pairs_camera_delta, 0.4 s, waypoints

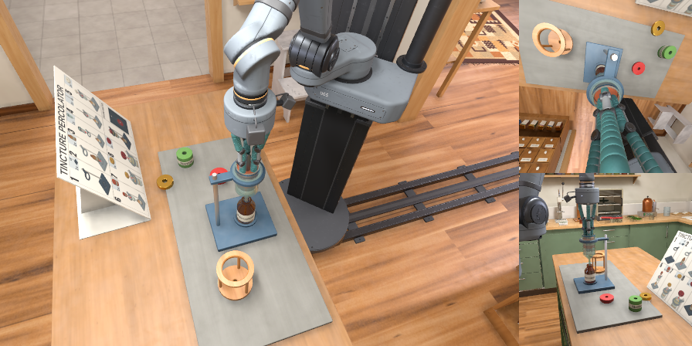R -27 -18 807, -5 62 79, -95 -28 16, 14. Camera 1723, 6 -62 -78

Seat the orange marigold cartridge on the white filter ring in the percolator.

position x=-1 y=+10 z=+12 rotation rx=+0.0 ry=+0.1 rz=+0.0
